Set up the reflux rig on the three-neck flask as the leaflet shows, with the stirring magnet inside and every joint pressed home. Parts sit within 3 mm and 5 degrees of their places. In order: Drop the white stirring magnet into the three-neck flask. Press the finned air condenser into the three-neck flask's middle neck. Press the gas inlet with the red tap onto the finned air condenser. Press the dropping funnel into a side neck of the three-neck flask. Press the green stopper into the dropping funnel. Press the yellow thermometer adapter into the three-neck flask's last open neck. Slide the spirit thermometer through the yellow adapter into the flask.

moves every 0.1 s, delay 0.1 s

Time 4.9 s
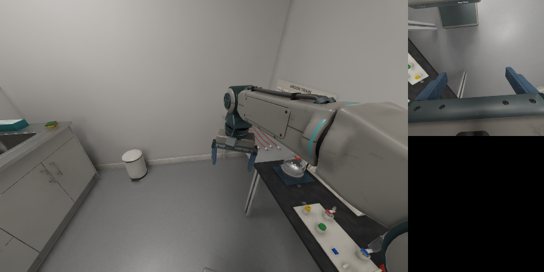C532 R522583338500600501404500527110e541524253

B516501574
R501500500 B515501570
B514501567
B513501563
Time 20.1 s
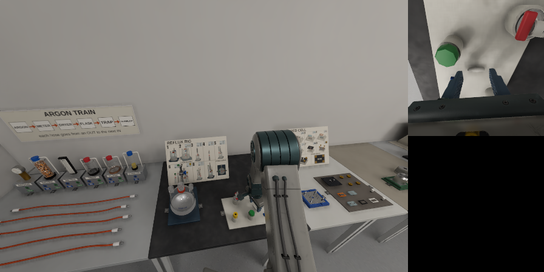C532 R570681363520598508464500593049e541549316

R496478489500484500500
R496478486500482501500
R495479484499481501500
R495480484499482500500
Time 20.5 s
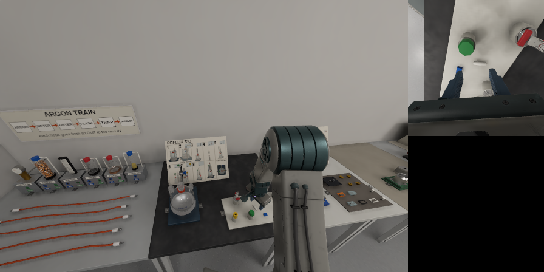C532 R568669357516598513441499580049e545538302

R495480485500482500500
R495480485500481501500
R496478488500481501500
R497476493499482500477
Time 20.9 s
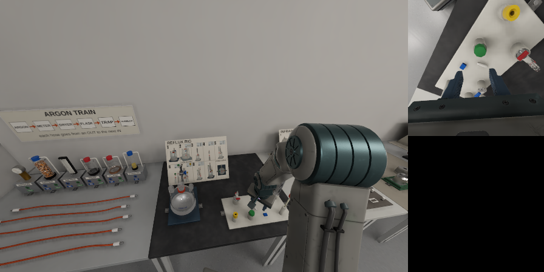C532 R566661350512598517420500561049e549531289

R498475499499482500500
R500476506500481501500
R503481514500481501500
R504487520500481500500
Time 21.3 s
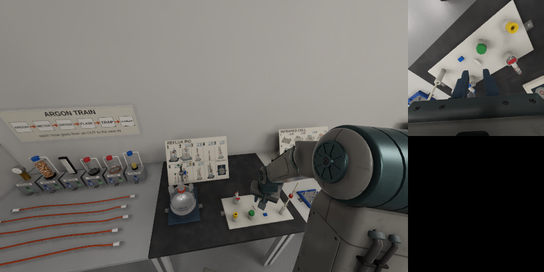C532 R566651350508598519408500539026e551529282

R505495524500481500500
R505503524500481500500
R505512521501481500500
R504519516501482500500
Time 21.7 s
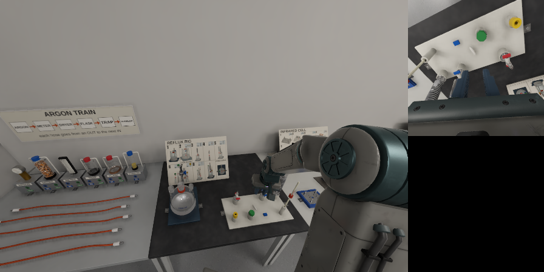C532 R568648360503598520401500511026e556531286

R503523511500482500500
R502524508500482500500
R501525504501482501500
R501525501501484501500
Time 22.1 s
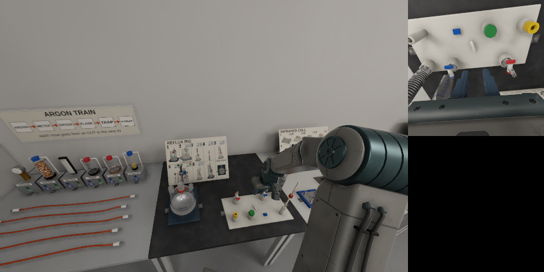C532 R569658365497598520401500484026e564536294

R501523499500488500500
R499520499500493500500
R499512499
hold
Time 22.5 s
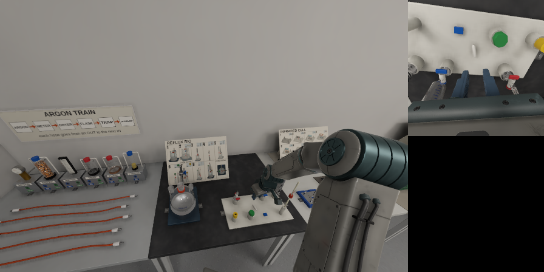C532 R569668365493598519406500466026e571542300

R500500500
hold
R501502500
R501509499
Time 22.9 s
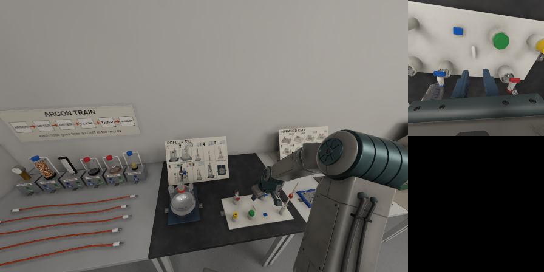C532 R569669365493598519406500466026e571542301

R501518499500499500500
R501525500
R501528500
R501524499
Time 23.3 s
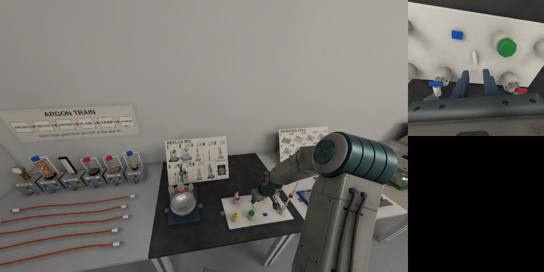C532 R570679365492598519406500465026e574548307

R501518499
R500514500
R500512500
R500507500
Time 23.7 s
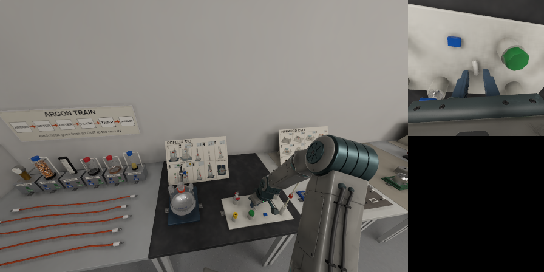C532 R570686365492598519406500465026e575552312

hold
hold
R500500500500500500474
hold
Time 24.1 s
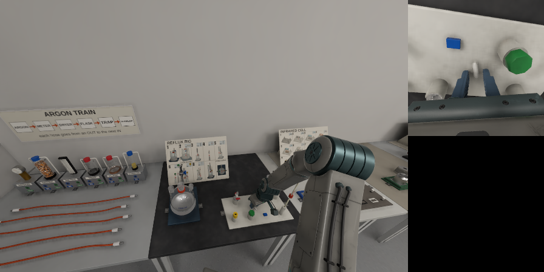C532 R570687365492598519406500465026e575552312

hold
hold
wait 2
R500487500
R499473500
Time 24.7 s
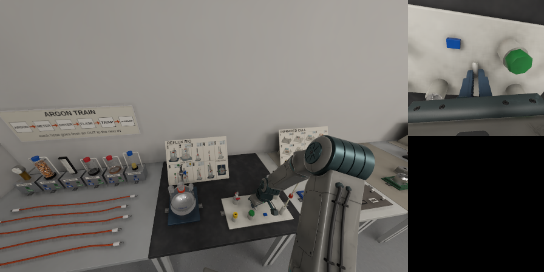C532 R570685365492598519406500465008e575551310

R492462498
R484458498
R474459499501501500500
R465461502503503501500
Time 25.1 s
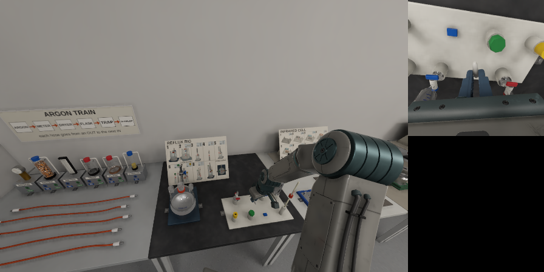C532 R563667365493598520406500465009e567541300

R460464506507504502500
R459465510512504504500
R458465513515503506500
R458465514517503506500
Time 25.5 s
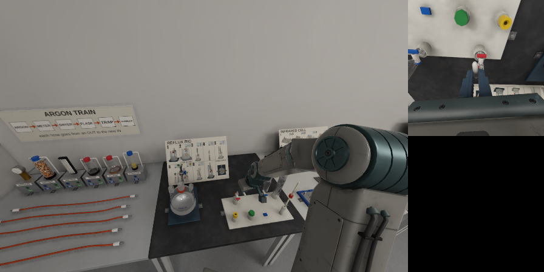C532 R548654368490594533405501470008e559534292

R458466515517504505500
R457467514517504505500
R456468514518503505500
R456468513518503504500
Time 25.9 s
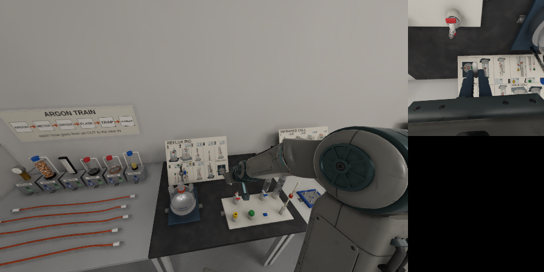C532 R529639374486581557403500475008e551529282

R455468511518502504500
R453470508518501504500
R454472505518501504500
R452474501518500504500
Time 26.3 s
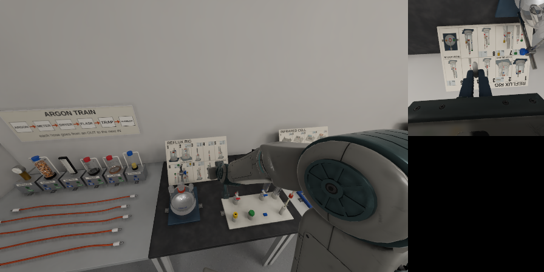C532 R509625378483562577402500478008e540527276

R450478495519500504500
R450483490519500504500
R451490485518500504500
R453498481518500504500
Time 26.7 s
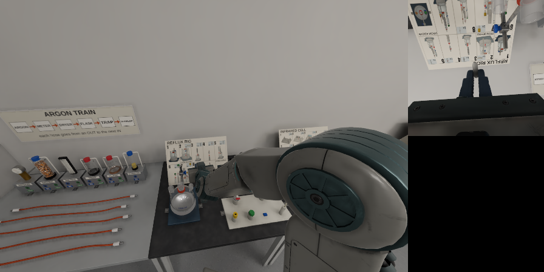C532 R487617375480538590402500478008e534527276

R459509478517500503500
R467519477514499503500
R480522484509499502500
R491519492504500501500
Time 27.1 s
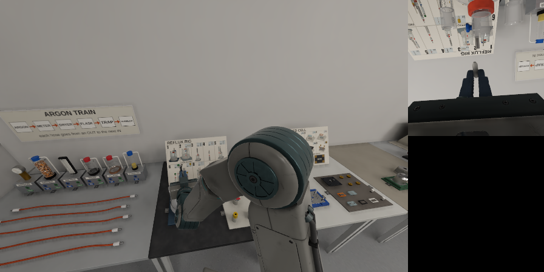C532 R471622366478516596403500478008e522534289

R498511497
R500504500
hold
hold
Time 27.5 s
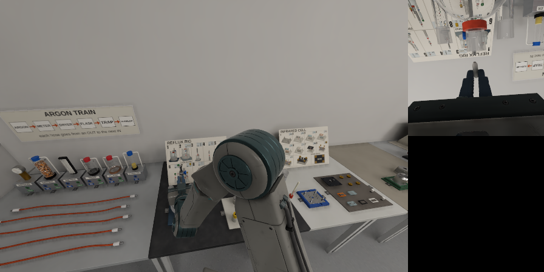C532 R469626365478514597402500478008e517538296

R498508500
R496516500
R496519501
R499516500
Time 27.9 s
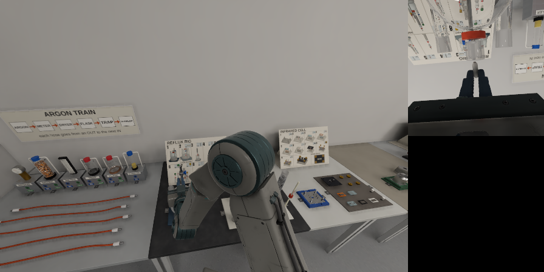C532 R468631365478514597402500478008e515541298

R501509499501500500500
hold
hold
R500500500
